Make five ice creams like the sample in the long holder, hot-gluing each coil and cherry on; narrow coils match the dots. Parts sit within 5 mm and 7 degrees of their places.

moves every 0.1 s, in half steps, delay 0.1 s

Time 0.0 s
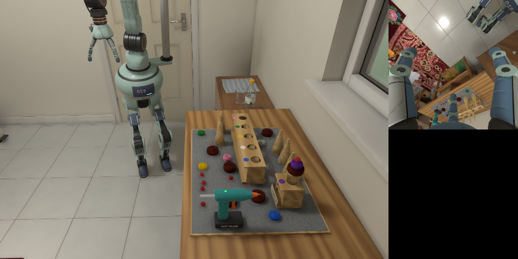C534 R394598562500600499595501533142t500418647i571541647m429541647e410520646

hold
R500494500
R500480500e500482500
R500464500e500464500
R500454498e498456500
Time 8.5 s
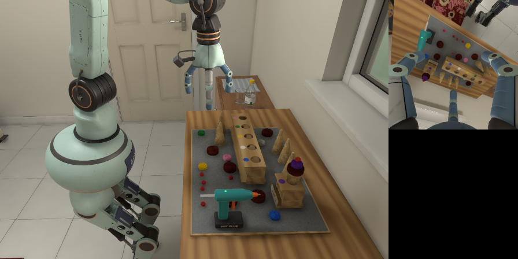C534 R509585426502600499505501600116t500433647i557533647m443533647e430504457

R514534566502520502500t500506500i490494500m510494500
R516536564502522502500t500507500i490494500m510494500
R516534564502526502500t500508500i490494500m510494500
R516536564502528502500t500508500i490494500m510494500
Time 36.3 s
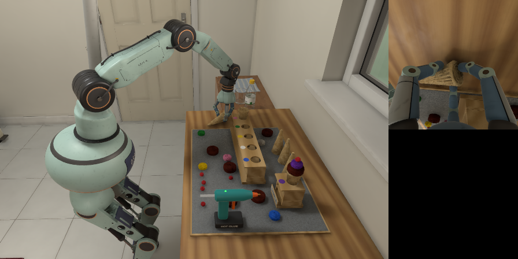C534 R536676545493600496588504452038t500470646i517509646m472516646e485563505

R508414470524514482500
R512402454530522472500
R514402444534526464500
R516404438532524456500
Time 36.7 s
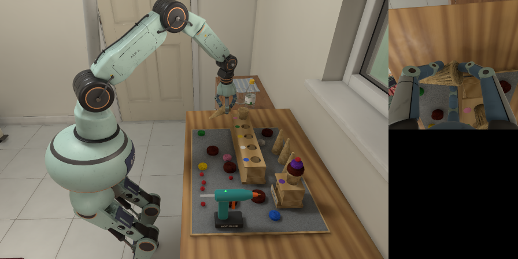C534 R539657538511598515581500442038t500470646i517509646m472516647e479543494

R516408434526520446500
R516414434520516440500
R516416434516512438500
R520420430514516438500
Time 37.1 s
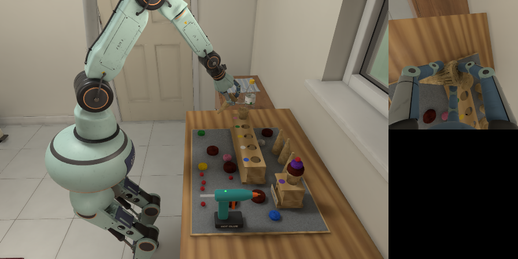C534 R543636524552580529568481429038t500470646i517509646m472516647e464522479

R524426422512522438500
R528434414508530440500i493497497m507494497
R530452412504538444500
R530500418498538454500
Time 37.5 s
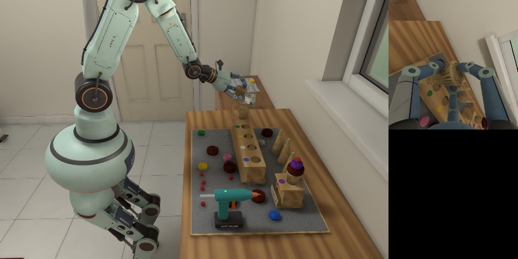C534 R549619506586546521541463417038t500470646i517509646m472516646e456515473

R524548434492532466500
R514558460490520480500
R504548486492510490500
R500528498496506496500
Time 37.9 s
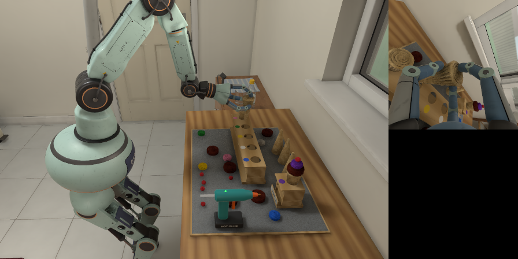C534 R554626493596527502515453413038t500470646i517509646m472516646e469526478

hold
hold
hold
hold
R500512500
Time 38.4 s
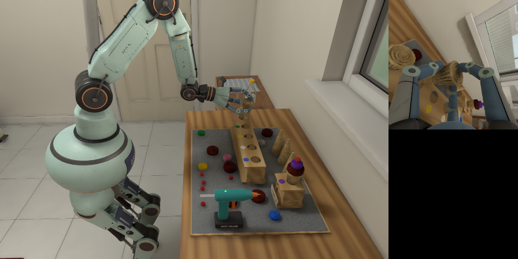C534 R554629493597526500513452414038t500470646i517509646m472516646e473529480

R500528500
R502554502498500500500
R502574502
R500574502
